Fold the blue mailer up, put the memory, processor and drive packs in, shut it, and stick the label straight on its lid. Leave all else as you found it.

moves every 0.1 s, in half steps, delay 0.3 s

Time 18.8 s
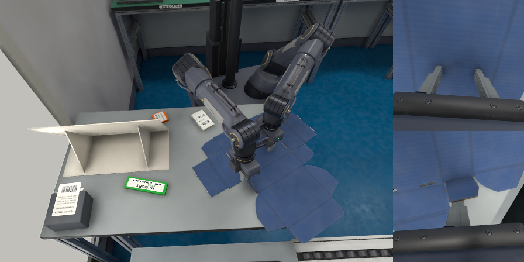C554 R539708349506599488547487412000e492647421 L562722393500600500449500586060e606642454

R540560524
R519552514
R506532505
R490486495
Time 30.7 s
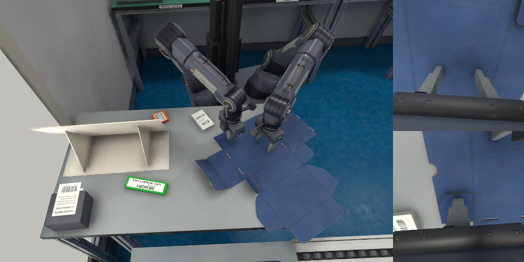C554 R526719400500600500550500414000e473632450 L563722393500600500449500586060e606642454

R480440466500500500540 L601482497500510500460
R518450460500500500540 L605492495500510500460
R561476458500500502540e524520432 L607496496500510500500
R587502459500500502540 L607498498500510500500
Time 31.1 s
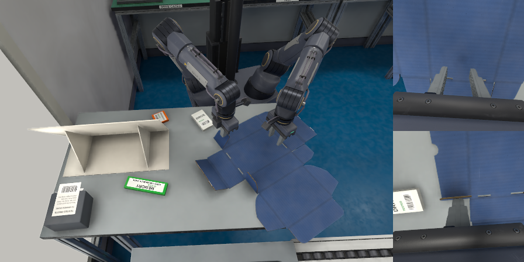C554 R519705394501600500550500414003e471631454 L577713392500600500454500589026e613639460

R597526460500500500528 L607500498500510500500
R588544465 L601506497500510500500
R559572478 L575536498
R529592491 L544560499500504498500
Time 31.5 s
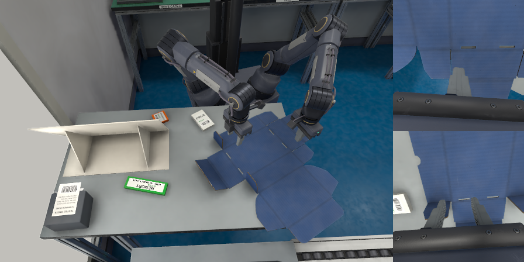C554 R535704385500600501550501414060e478636438 L600712391499600500460500592000e622640465

R508588499 L518548502
R500562502 L504516500
R496532502
hold
